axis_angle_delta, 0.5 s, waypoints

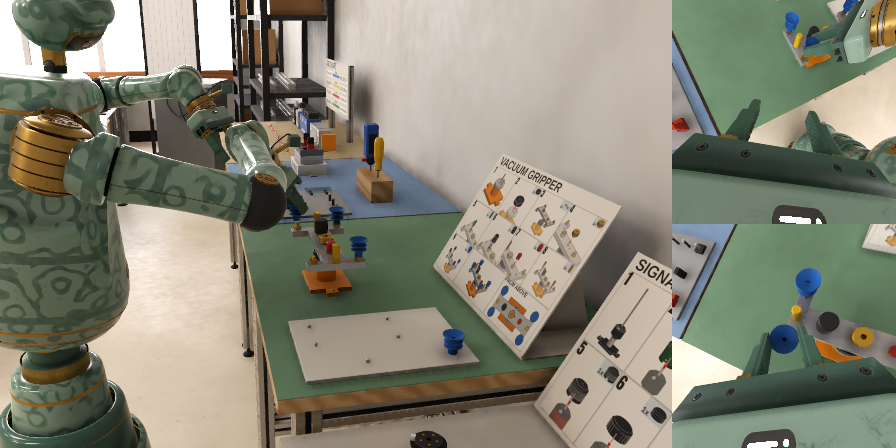R 527 80 148, 56 27 -78, 42 -91 -1, 36. L 425 258 238, 44 -46 -77, -72 -70 1, 64. Base. Camera 151 -1218 555, 32 89 -32, 94 -34 0

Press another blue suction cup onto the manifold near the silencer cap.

right position: 0.3 0.2 -1.3; rotation: 0.49 -0.87 0.09 0.3; gripper: 2.6
left position: 0.0 0.0 0.0
base: 0.0 0.0 0.0
